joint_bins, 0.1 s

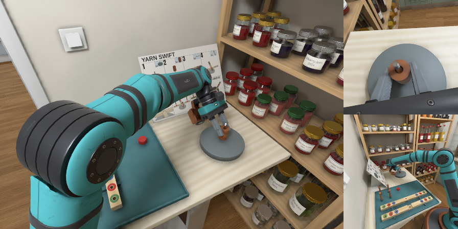R joints -52 21 88 -41 91 -61, 630 490 77, 35 -61 -71, -87 -50 0, 33. Base. Camera 329 -12 596, 14 77 -63, 98 -17 1

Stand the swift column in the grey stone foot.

128 128 128 128 128 128 53 128 128 128
